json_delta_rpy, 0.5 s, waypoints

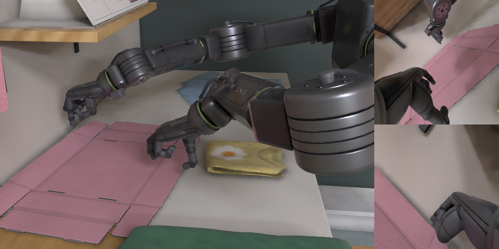R 730 10 60, 35 2 -94, 94 5 35, 0, tips 18 37 68, 15 40 104, 5 37 62, -8 34 56, -19 32 51. L 468 177 49, 17 -3 -98, -97 17 -18, 35, tips 13 -6 96, 13 -72 97, 5 -37 62, -8 -34 56, -18 -33 51. Base. Camera 326 925 429, 13 -92 -37, -99 -14 -1

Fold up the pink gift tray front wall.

{"right": {"position": {"x": 8.2, "y": -1.1, "z": -9.3}, "rotation": {"roll": 0.0, "pitch": -1.6, "yaw": 0.0}, "thumb": {"thumb_x": 0.5, "thumb_y": 0.1, "thumb_z": -0.1}, "index": {"index_x": -0.4, "index_y": 0.3, "index_z": -0.2}, "middle": {"middle_x": 0.0, "middle_y": 0.0, "middle_z": -0.1}, "ring": {"ring_x": -0.1, "ring_y": 0.0, "ring_z": 0.5}, "little": {"little_x": -0.1, "little_y": -0.1, "little_z": 0.6}}, "left": {"position": {"x": 0.5, "y": 5.7, "z": -12.0}, "rotation": {"roll": -0.1, "pitch": -1.3, "yaw": 1.0}, "grip": 0.36, "thumb": {"thumb_x": -0.1, "thumb_y": -5.0, "thumb_z": -5.2}, "index": {"index_x": 0.0, "index_y": 4.6, "index_z": -5.4}, "middle": {"middle_x": 0.0, "middle_y": 0.0, "middle_z": 0.7}, "ring": {"ring_x": 0.0, "ring_y": 0.0, "ring_z": -1.5}, "little": {"little_x": 1.0, "little_y": 0.0, "little_z": -0.2}}, "base": {"forward": 0.3, "left": 0.0, "turn_left": 0.0}}
